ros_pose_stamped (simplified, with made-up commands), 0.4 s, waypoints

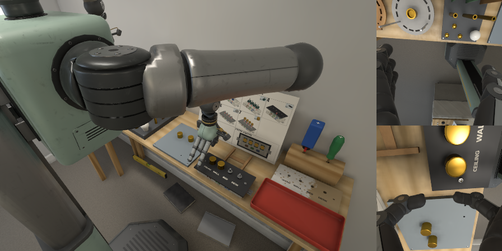R 425 -158 60, 0 -1 -100, -100 0 0, 37, tips 0 -28 128, 23 102 130, 0 27 131, -23 102 130. L 390 388 349, 0 0 -100, 0 -100 0, 126, tips 0 76 145, 23 -74 147, 0 -74 147, -23 -74 147. Base. Camera -64 -496 654, 58 54 -61, 64 -77 -6
right_pose: {position: {x: 0.4255, y: -0.1578, z: 0.0603}, orientation: {x: 0.707, y: -0.707, z: 0.002, w: 0.004}}
right_gripper: {position: 0.0369}
right_thumb: {thumb_x: 0.0000, thumb_y: -0.0280, thumb_z: 0.1285}
right_index: {index_x: 0.0230, index_y: 0.1021, index_z: 0.1296}
right_middle: {middle_x: 0.0000, middle_y: 0.0266, middle_z: 0.1306}
right_ring: {ring_x: -0.0230, ring_y: 0.1020, ring_z: 0.1298}
left_pose: {position: {x: 0.3898, y: 0.3880, z: 0.3486}, orientation: {x: 1.000, y: 0.000, z: -0.001, w: 0.000}}
left_gripper: {position: 0.1261}
left_thumb: {thumb_x: 0.0000, thumb_y: 0.0757, thumb_z: 0.1449}
left_index: {index_x: 0.0230, index_y: -0.0741, index_z: 0.1465}
left_middle: {middle_x: 0.0000, middle_y: -0.0741, middle_z: 0.1465}
left_ring: {ring_x: -0.0230, ring_y: -0.0741, ring_z: 0.1465}
base: {forward: 0.0000, left: 0.0000, turn_left: 0.000}

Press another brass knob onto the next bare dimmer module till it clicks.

right_pose: {position: {x: 0.4716, y: -0.0148, z: 0.0429}, orientation: {x: 0.707, y: -0.707, z: 0.002, w: 0.002}}
right_gripper: {position: 0.0367}
right_thumb: {thumb_x: 0.0000, thumb_y: -0.0287, thumb_z: 0.1289}
right_index: {index_x: 0.0230, index_y: 0.1025, index_z: 0.1298}
right_middle: {middle_x: 0.0000, middle_y: 0.0265, middle_z: 0.1306}
right_ring: {ring_x: -0.0230, ring_y: 0.1026, ring_z: 0.1293}
left_pose: {position: {x: 0.3891, y: 0.3882, z: 0.3489}, orientation: {x: 1.000, y: 0.000, z: -0.001, w: 0.000}}
base: {forward: 0.0000, left: 0.0002, turn_left: 0.000}
